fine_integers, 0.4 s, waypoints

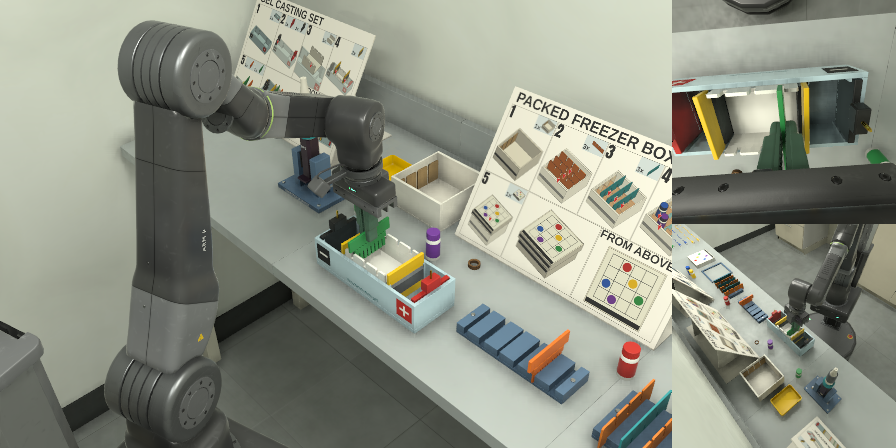R 514 -64 105, 5 -2 -100, 30 95 -1, 4. Camera -369 -595 906, 66 45 -60, 52 -85 -6
51427,-6380,10460,4691,30539,-256,376

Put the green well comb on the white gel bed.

51305,-6370,9590,4707,30616,-219,0
